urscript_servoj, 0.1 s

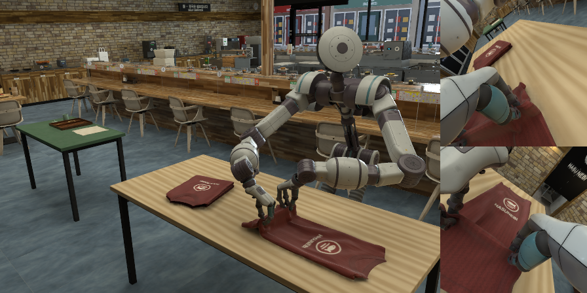R joints 85 15 -62 62 86 -69 -57, 823 63 71, 0 0 -100, 0 100 0, 1, tips 21 46 153, 29 68 155, 7 67 155. L joints 74 40 -61 100 84 -66 -44, 644 60 72, -1 0 -100, 0 100 0, 0, tips 22 -42 154, 31 -63 155, 7 -63 155. Torso joints 450. Base. Camera 2004 1026 909, -66 -69 -30, -72 70 -4
servoj([1.4910, 0.2646, -1.0837, 1.0751, 1.4945, -1.1988, -0.9875]) # right
rq_move(252) # right
set_thumb([0.021, 0.046, 0.153]) # right
set_index([0.029, 0.068, 0.155]) # right
set_middle([0.007, 0.067, 0.155]) # right
servoj([1.2845, 0.7054, -1.0688, 1.7499, 1.4698, -1.1486, -0.7679]) # left
rq_move(254) # left
set_thumb([0.022, -0.042, 0.154]) # left
set_index([0.031, -0.063, 0.155]) # left
set_middle([0.007, -0.063, 0.155]) # left
set_torso([0.450])
set_base([0.000, 0.000, 0.0000])

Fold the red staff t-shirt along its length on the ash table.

servoj([1.4926, 0.2626, -1.0830, 1.0754, 1.4938, -1.2000, -0.9844]) # right
rq_move(255) # right
set_thumb([0.026, 0.081, 0.137]) # right
set_index([0.029, 0.042, 0.143]) # right
set_middle([0.007, 0.054, 0.148]) # right
servoj([1.2856, 0.7103, -1.0660, 1.7514, 1.4744, -1.1532, -0.7695]) # left
rq_move(255) # left
set_thumb([0.026, -0.084, 0.136]) # left
set_index([0.028, -0.036, 0.142]) # left
set_middle([0.006, -0.050, 0.148]) # left
set_base([0.000, 0.000, -0.0001])
